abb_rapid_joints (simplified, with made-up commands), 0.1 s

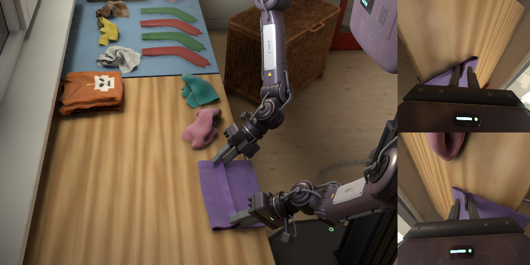R joints 44 31 -124 82 35 -43 2, 433 -97 786, 72 17 -67, -68 0 -74, 18. L joints 42 37 -124 84 38 -32 -1, 422 129 786, 71 -26 -65, 68 1 74, 17. Torso joints 888. Base. Camera 645 842 1717, -12 -75 -65, -99 13 3
T_ROB_R: MoveAbsJ [43.6,30.5,-124.1,82.2,35.0,-43.1,1.7], v10, fine, tool0;
T_ROB_R: g_MoveTo 17.7;
T_ROB_L: MoveAbsJ [41.9,37.3,-123.7,83.7,37.9,-32.4,-0.5], v10, fine, tool0;
T_ROB_L: g_MoveTo 16.6;
Set_torso [888.1];
Set_base [0.0,0.0,0.0];

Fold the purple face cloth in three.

T_ROB_R: MoveAbsJ [43.6,30.8,-124.2,82.6,35.0,-43.1,1.6], v30, fine, tool0;
T_ROB_R: g_MoveTo 20.6;
T_ROB_L: MoveAbsJ [42.1,37.7,-123.6,84.6,37.0,-33.0,-0.6], v40, fine, tool0;
T_ROB_L: g_MoveTo 20.8;
Set_base [-0.1,-0.2,0.0];
